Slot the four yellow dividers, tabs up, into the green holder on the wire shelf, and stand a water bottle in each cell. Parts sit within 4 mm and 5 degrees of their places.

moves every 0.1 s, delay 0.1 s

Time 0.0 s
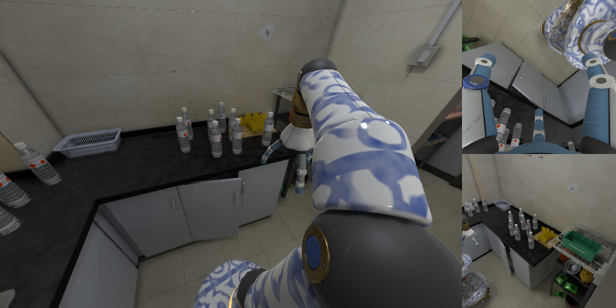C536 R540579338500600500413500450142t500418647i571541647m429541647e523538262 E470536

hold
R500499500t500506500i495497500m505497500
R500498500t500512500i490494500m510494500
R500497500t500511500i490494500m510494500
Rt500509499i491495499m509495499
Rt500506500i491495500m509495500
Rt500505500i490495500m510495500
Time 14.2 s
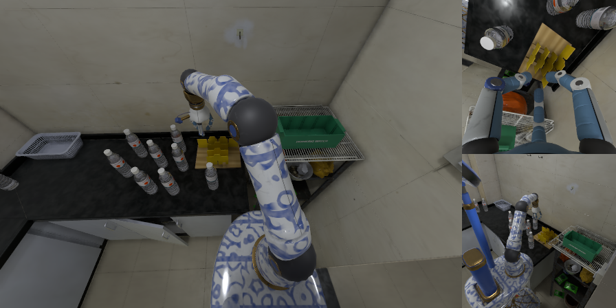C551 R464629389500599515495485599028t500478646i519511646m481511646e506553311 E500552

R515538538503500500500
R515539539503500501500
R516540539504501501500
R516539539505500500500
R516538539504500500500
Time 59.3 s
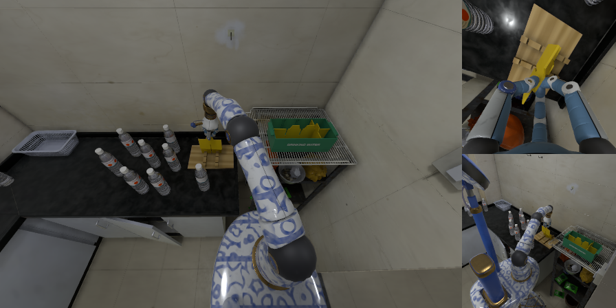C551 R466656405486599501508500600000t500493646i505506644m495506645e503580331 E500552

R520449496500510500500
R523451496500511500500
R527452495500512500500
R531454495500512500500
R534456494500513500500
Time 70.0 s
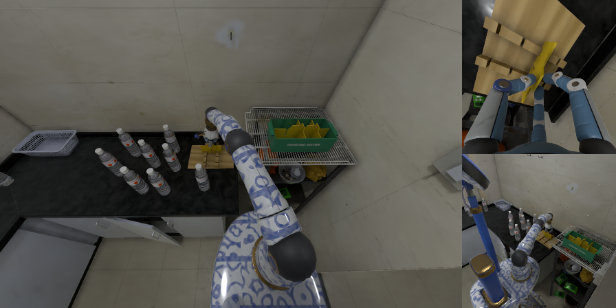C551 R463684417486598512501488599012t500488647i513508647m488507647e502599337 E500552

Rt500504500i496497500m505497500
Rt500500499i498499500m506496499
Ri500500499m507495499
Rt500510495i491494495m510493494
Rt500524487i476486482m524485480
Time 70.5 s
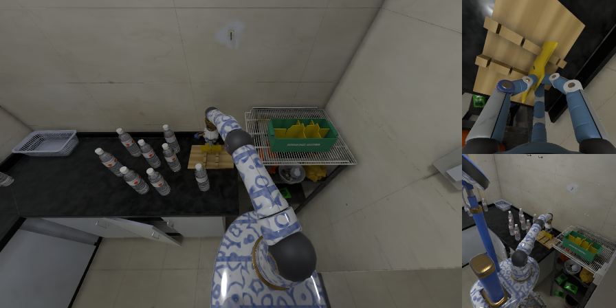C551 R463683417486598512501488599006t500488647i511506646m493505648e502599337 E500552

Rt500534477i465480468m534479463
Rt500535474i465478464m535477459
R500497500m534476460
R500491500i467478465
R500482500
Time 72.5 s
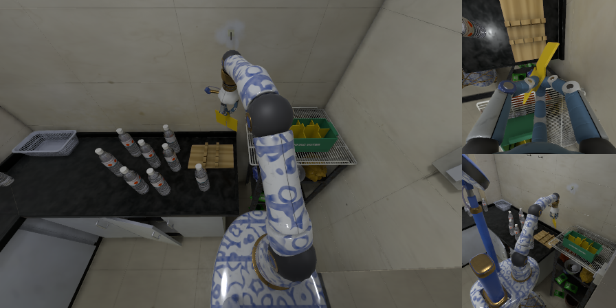C551 R494613406491597521563489577000t500492646i506506644m496506646e518550312 E500552

R548470489499519501500
R549473489500518501500
R550476488500518501500
R552480488499519501500
R553484488499519501500
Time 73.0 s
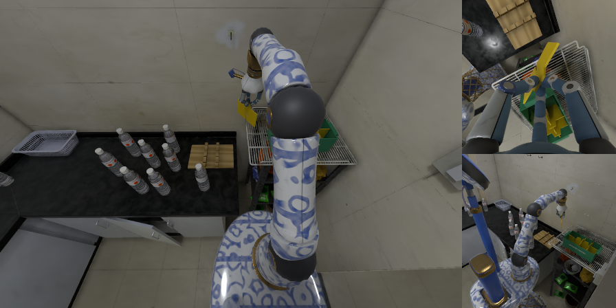C551 R520599400495597523585492552000t500492646i506506644m496506646e526543304 E500552

R554487488500518501500t500533474m532475463
R555491486500518501500
R555494486500518501500
R552498487499517501500
R549500488499517501500
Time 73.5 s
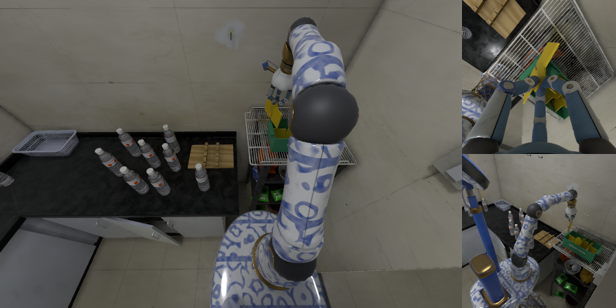C551 R546594393500597523597494524000t500492646i506506644m496506646e531540299 E500552

R539503490500515501500
R527504493500511500500
R515503496500506500500
R505501499500503500500
hold
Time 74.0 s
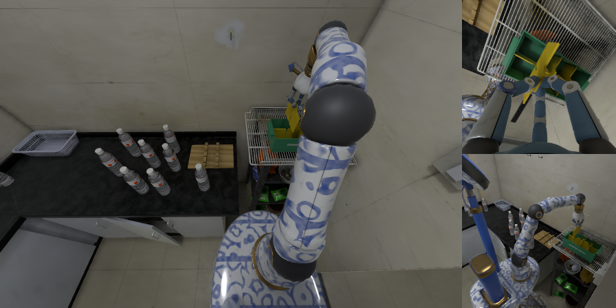C551 R565595389503597523600497501000t500492646i506506644m496506646e536540298 E500552

hold
R500500500
hold
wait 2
R500505499500501501500
R500511499499502502500
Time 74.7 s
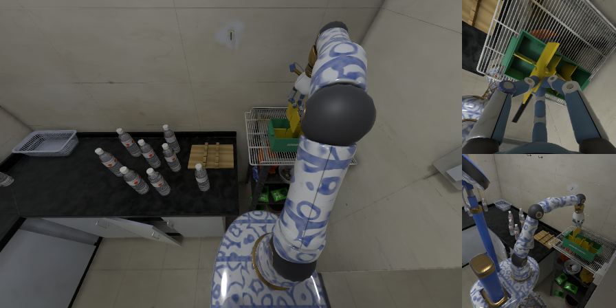C551 R565595389504597523600496500000t500492646i506506644m496506646e536540298 E500552

R500514498
R500515496500500501500t500534473m532475464
R500515495
R501514495500500500500
R500514500498500500500e496503506
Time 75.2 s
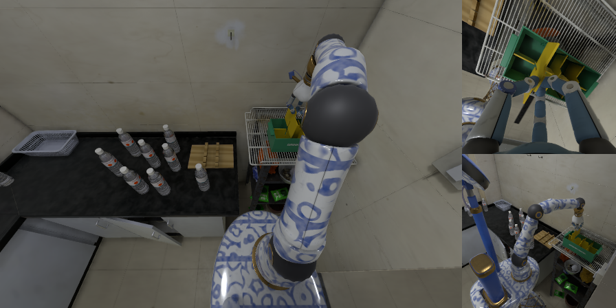C551 R565602387502598522600499499000t500492646i506506644m496506646e536540297 E500552

R500514503495500500500
R500515506494500500500
R501517507494500500500
R500522504496500500500
R500527501
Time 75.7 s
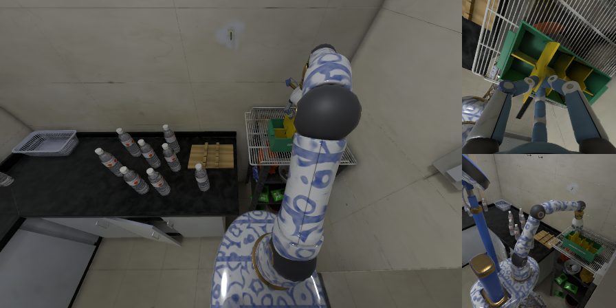C551 R565610389501599515600499499000t500492646i505506644m496506646e535543304 E500552

R500526500
R500521500
R500515500
R500511499
R500506499
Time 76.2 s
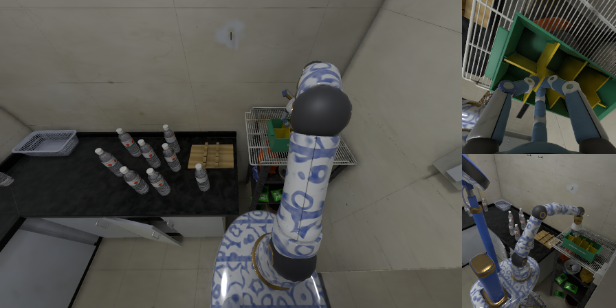C551 R565623389501599513600499499000t500492646i505506644m496506646e535545307 E500552

hold
Rm531474465
R500499500
Rt500527480i473482475m525479475
R500501500t500510495i490493494m510492494
Rt500499500i501500500m500501500
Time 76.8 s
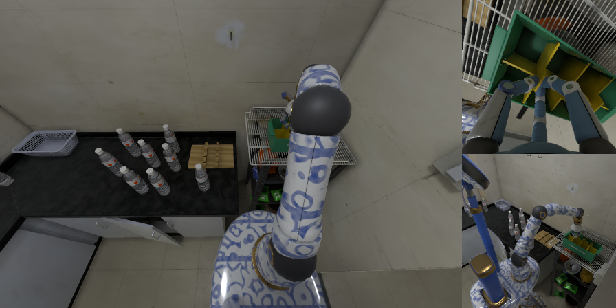C551 R565624389501599513600499499000t500492646i506506644m495506646e534545307 E500552

R500498500t500499500i501501500m499500500
R500493500t500499499i501501499m499500499
R500489500t500499499i501501499m498500499
R500485500t500495499i505502500m494502499
R499480500500498499500t500488499i511505501m488505500
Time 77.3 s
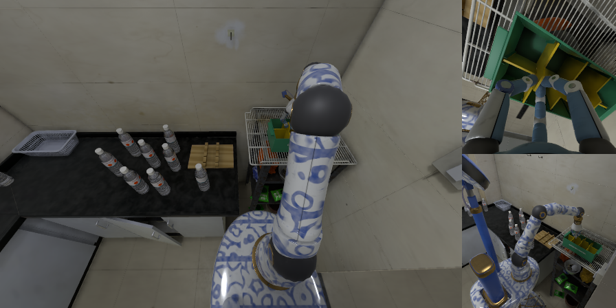C551 R565622389501599513600499499005t500489647i508507645m493507646e534545307 E500552

R497477498500495499500t500484500i516507502m483507500
R489483496501490499500t500483501i518509502m482508501
R481490493501485498500t500483500i519509501m483509500
R473496491501483497500t500483500i518510500m484509500
R468499489501482497500t500485500i515508500m486508500
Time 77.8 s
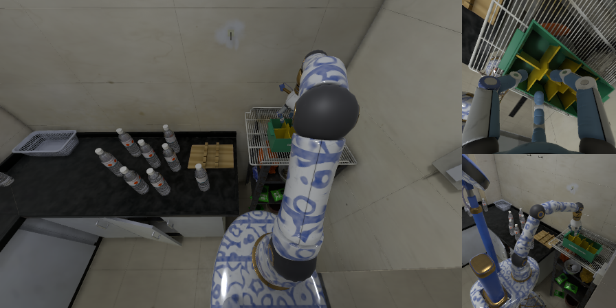C551 R559613387502599515599496516053t500465646i530518647m471517646e533541300 E500552

R464503487501481497500i508504500
R463506486501482498500
R461508485501482498500
R460509485501482497500
R459511485501481497500
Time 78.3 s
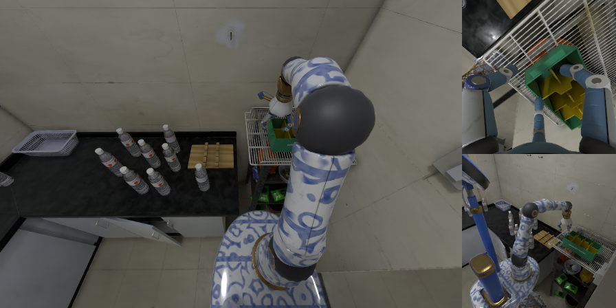C551 R539616380502598518587490548078t500453647i541523647m460524647e529536289 E500552

R458513485500481498500
R458515485500482498500
R458516485501482498500
R458517484501481498500
R458517484501482497500
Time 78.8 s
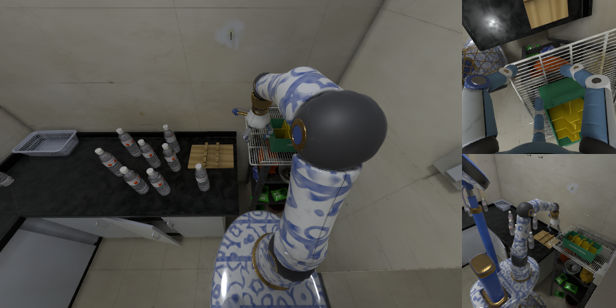C551 R519623373501598520568485572078t500453647i541523647m459524647e527535284 E500552

R457517484501481497500
R458518484501481498500
R458518485501482498500
R458517485501482498500
R458517485501481498500
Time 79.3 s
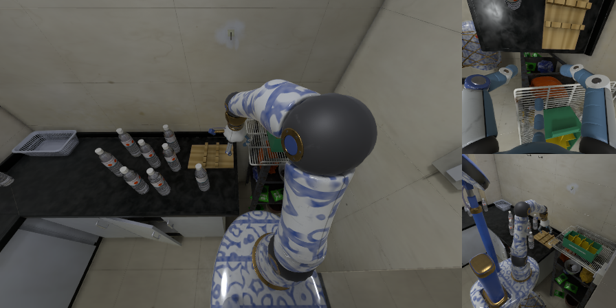C551 R497632365499598522539480590078t500453647i541523647m459524647e523535283 E500552

R459517485501481498500
R460516485501481498500
R461514485501482498500
R462513486501482498500
R464513487501482498500
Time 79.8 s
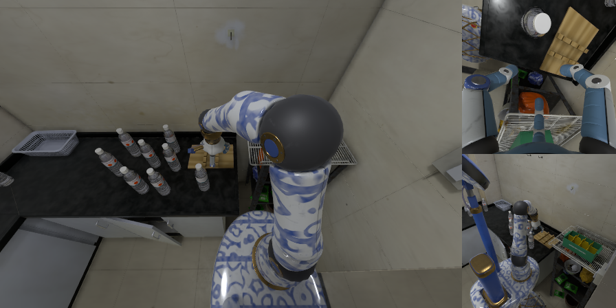C551 R473641357496597523503477597078t500453647i541523647m459524647e515537287 E500552

R465512488501481498500
R468510489502482498500
R476508491501486498500
R483506493501489499500
R491502497
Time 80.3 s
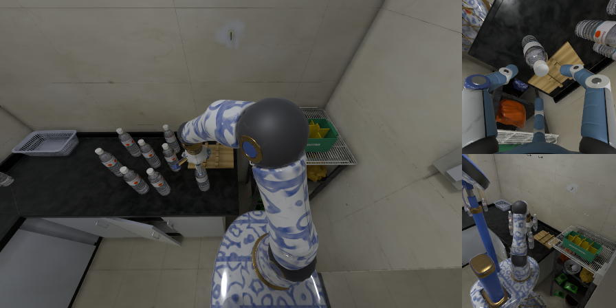C551 R457647351493597523473476593078t500453647i541523647m459524647e508540289 E500552

R497500499500498500500
hold
hold
hold
R501504502
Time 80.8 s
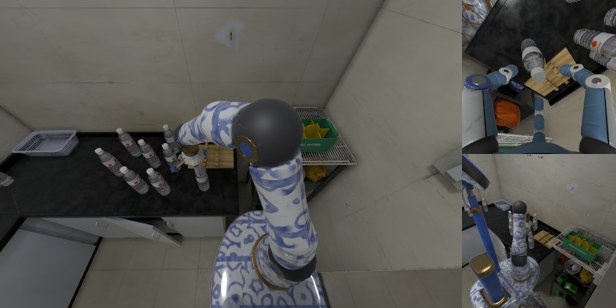C551 R455647350493597523469476592078t500453647i541523647m459524647e508540290 E500552

R502511505
R503521508
R503530509
R502537506
R501539502
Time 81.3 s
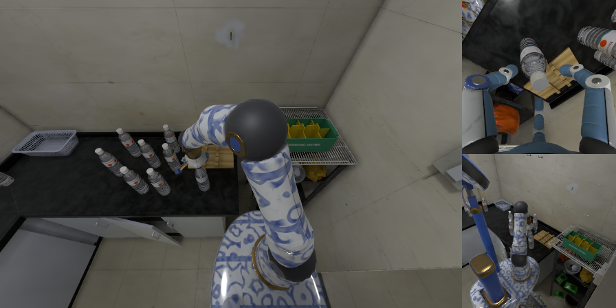C551 R456660354493597523469476592078t500453647i541523647m459524647e503545296 E500552

R500535499
R500529499
R501520500
R501513500
R500507499
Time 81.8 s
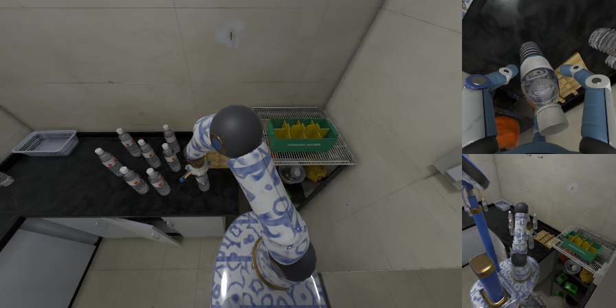C551 R456674354493597523469476592078t500453647i541523647m459524647e497551301 E500552

hold
R500500500
hold
Rt500503500i497499500m502498500
Rt500505500i496498500m504497500
Rt500505500i496498500
Rt500505500i496497500m504498500
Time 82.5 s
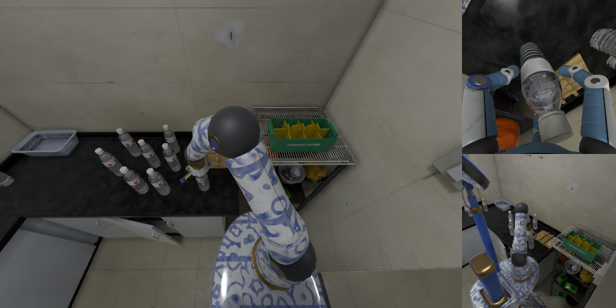C551 R456674354492597523469476592071t500457647i538522647m462522647e497551301 E500552

Rt500505500i496497500m504498500
Rt500505500i496497500m504498500
Rt500505500i495498500m504498500
Rt500505500i495498500m504498500
Rt500500499i499500500m504498500
Rt500499500m504497500
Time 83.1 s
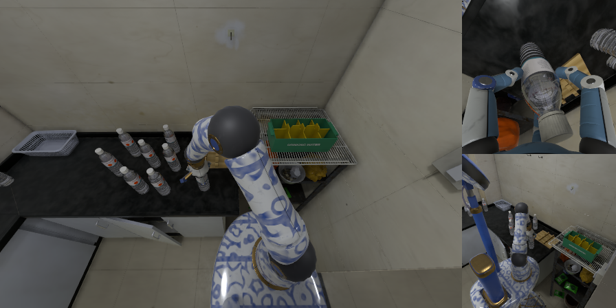C551 R456674354492597523469476592059t500463647i533519647m468519647e497551301 E500552

Rt500505499i494496498m505497499
Rt500510498i488493497m510494497
R500499500t500514497i483491495m514492495
R501493500m514492495
R501486500i485491495
R502474501
R505462502500501500500
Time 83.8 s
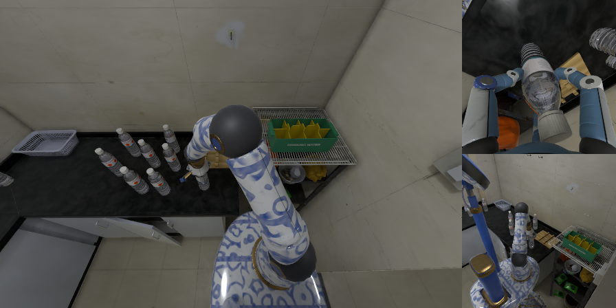C551 R457671354493597523469476592055t500465647i532518647m469517646e499549299 E500552

R513453506500503500500
R520450509500503500500
R525450511499503500500
R526451512499503500500
R528452513500503500500
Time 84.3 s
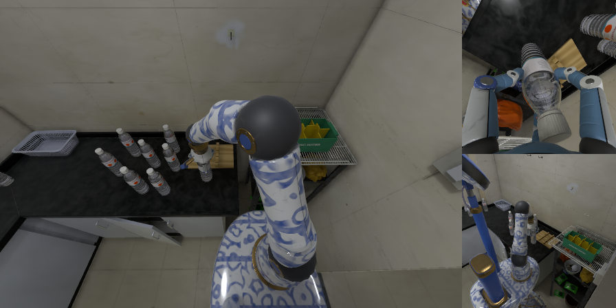C551 R466647358493597523473476593055t500465647i532518646m469517646e513539291 E500552

R529453514500503500500
R530454514500503500500
R531454514500503500500
R532456514500503500500
R533456515500503499500
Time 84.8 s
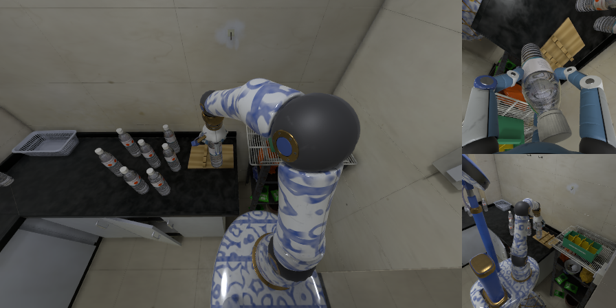C551 R480625364494597523478476595055t500465647i532518646m469517646e521535284 E500552

R534457516500504499500i485493496m514494496
R535458517500504500500
R537460518499505500500
R538462518499505500500
R540466519500506499500
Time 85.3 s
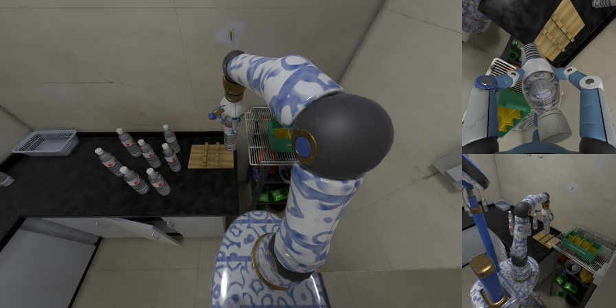C551 R500602374496597522486478596055t500465647i531519647m470517646e527534283 E500552

R542470519500507499500
R545474520500508499500
R547478522500508500500
R548481522500509500500
R548481522500509499500
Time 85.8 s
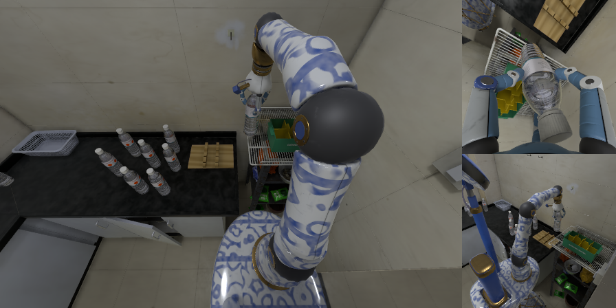C551 R524588384499598522498478598055t500465647i531519647m470518646e530537292 E500552

R548481521500508499500
R547482521500508500500
R545486520500507500500
R541492518500505499500
R530496512500503499500
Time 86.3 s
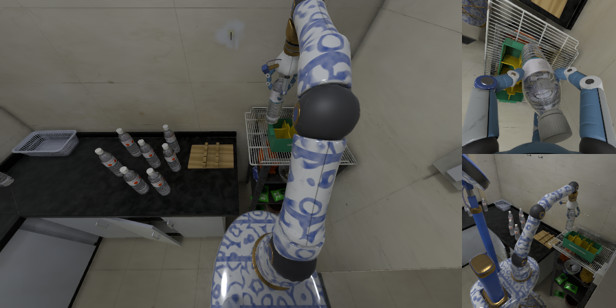C551 R548580395502598520512480597055t500465647i531519647m470518646e536545307 E500552

R519498507
R508499503501501500500
hold
R500498499
hold
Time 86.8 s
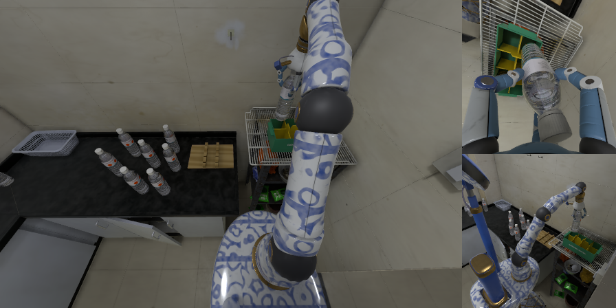C551 R555581398503598521514479597055t500465647i531519647m470518646e539548310 E500552

hold
hold
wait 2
R500504499
R500510498501500499500
R501514497
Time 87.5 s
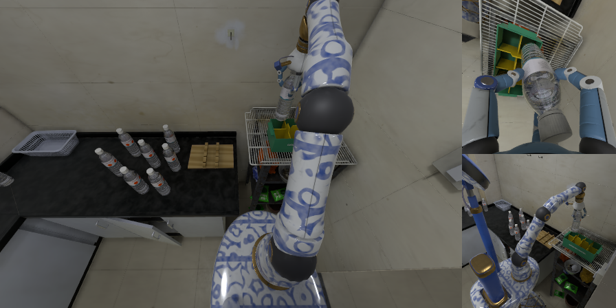C551 R556581398503598521514479597055t500465647i531519647m470518646e539547310 E500552

R501515498
R501516499
R500517499
R499519499t500512496i486491495m515494496
R500522499
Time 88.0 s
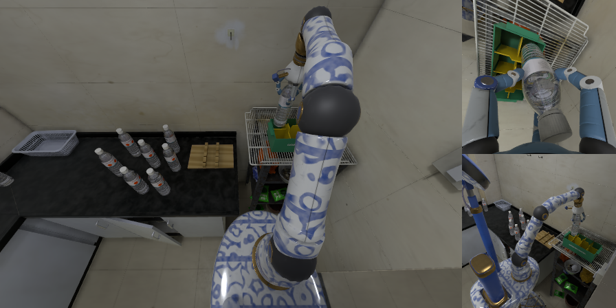C551 R556592398504598522514478597055t500465647i531519647m470518646e537544305 E500552

R500528499
R500532498
R500528498
R500520499
R500514499
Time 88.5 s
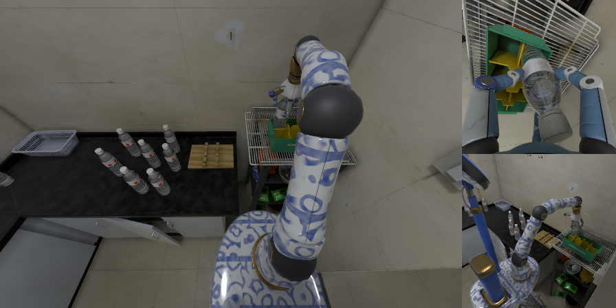C551 R556606398504598521514478597055t500465647i532519647m470518647e537544305 E500552

R500510499
R500504499
Ri484493495m514493495
hold
hold
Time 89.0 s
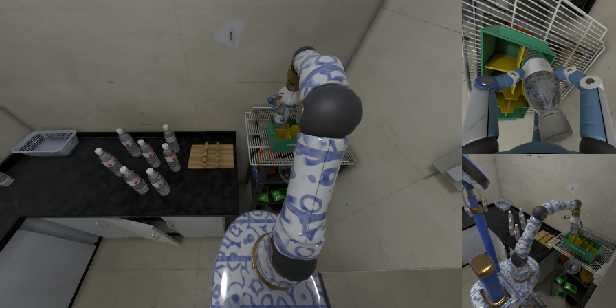C551 R556612398504598521514478597055t500465647i532519647m470518647e537544305 E500552

hold
hold
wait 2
R500500499t500506498i492496498m507497498
R500501499t500501500i500499500m501500500
R500501500t500499500i501500500m499500500
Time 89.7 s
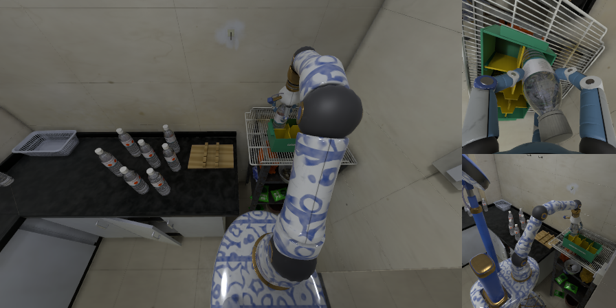C551 R556612397504598522514478597056t500465647i532520647m469518647e537544305 E500552

Rt500498500i501501500m499501500
R500497500t500498500i501501500m499501500
R500491500t500498500i502501500m498501500
R500479500t500491500i507504500m492504500
R500468500t500492500i506503500m493504500
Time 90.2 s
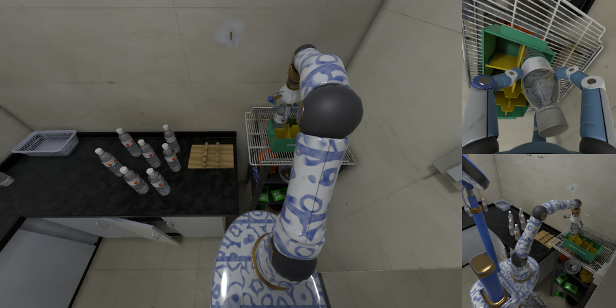C551 R556609398504598522514478597062t500462647i534521647m467520647e537544305 E500552

R499458500i504501500
R497454500500499500500m498501500
R489459499501497500500
R478471498501494501500
R463482497501493501500
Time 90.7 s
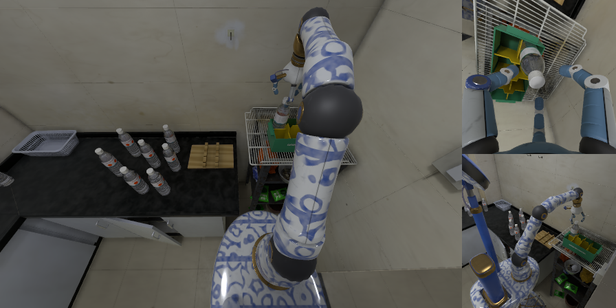C551 R551587397503597523510477597075t500454647i539523647m461523647e536543304 E500552

R452491497501492500500
R445500496501491500500
R444507495501491501500
R445512495501492501500
R445516495501492501500
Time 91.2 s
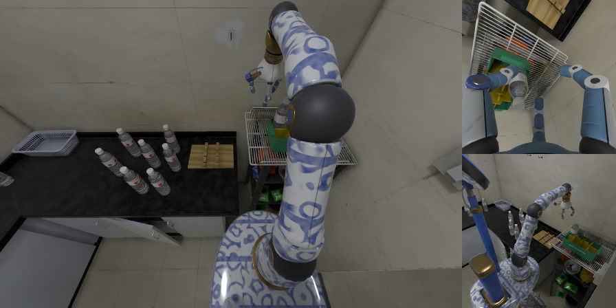C551 R523588395499597525495475597075t500454647i539523647m461523647e529541300 E500552

R447519496501492501500
R448521496501492501500
R449524496501491501500
R450526495501491501500
R451528496501491501500
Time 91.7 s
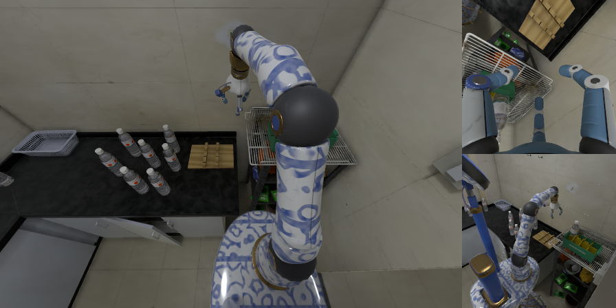C551 R498598393494596526482473595075t500454647i539523647m461523647e524541299 E500552

R451529496502490501500
R452531496502490501500
R453531495501491501500
R453532496501491501500
R453532497502490501500
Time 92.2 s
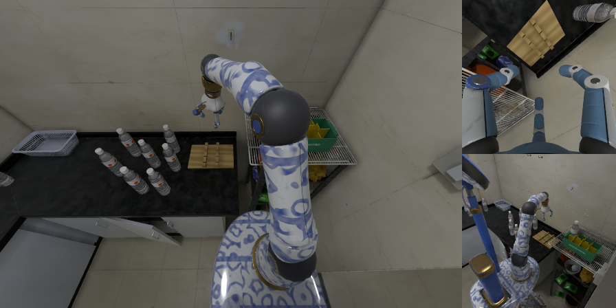C551 R470616391489596527465471589075t500454647i539523647m461523647e514545303 E500552

R452531496502490501500
R452529496502490501500
R452528496501490501500
R450527496501490501500
R449525496502491501500
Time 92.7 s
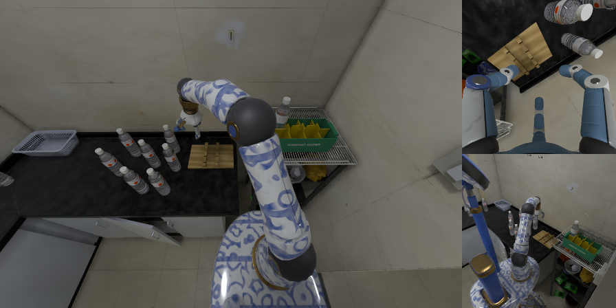C551 R444632389483595526450469581075t500454647i539523647m461523647e502554310 E500552

R448523496502491501500
R448522495502492501500
R448521496502492501500
R451519496501493501500
R456516497501494501500
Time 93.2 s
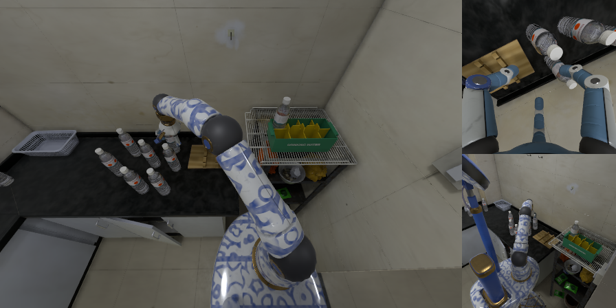C551 R416643387479594525439467572075t500454647i539523647m461523647e487570315 E500552

R469512498501496501500
R480507499
R491503500
R497501500
hold
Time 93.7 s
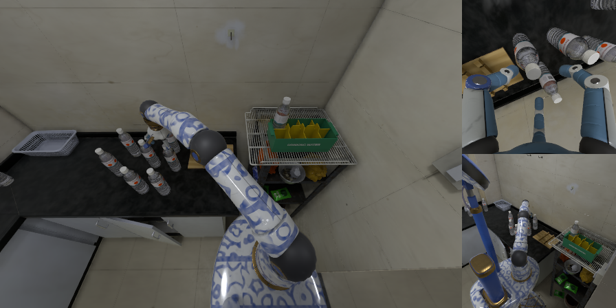C551 R407647386477594525437466569075t500454647i539523647m461523647e480579316 E500552

hold
hold
R501504501t500498500i502501500m498501500
R502511502
R502522503t500498500
R502532502
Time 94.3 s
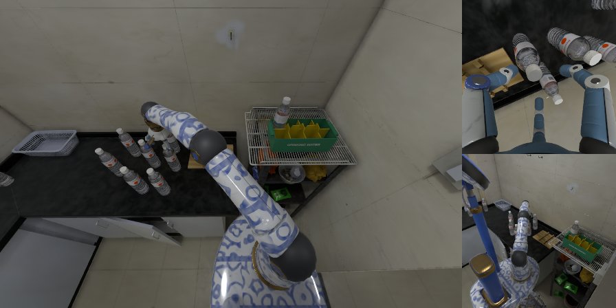C551 R407650387477594525437466569078t500453647i541523647m460524647e480581317 E500552

R501538501
R501539500m499500500
R501533500
R500527500
R500519500
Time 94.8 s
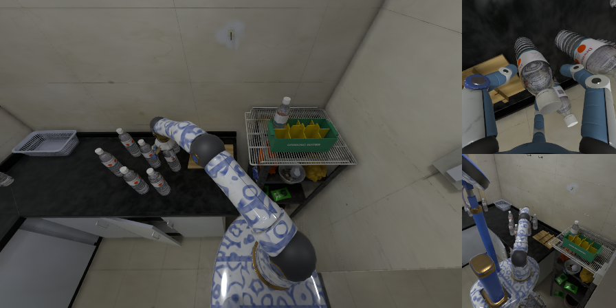C551 R407668387477594525437466569079t500452647i541524647m459524647e479586318 E500552

R500515499
hold
R500502500
hold
hold
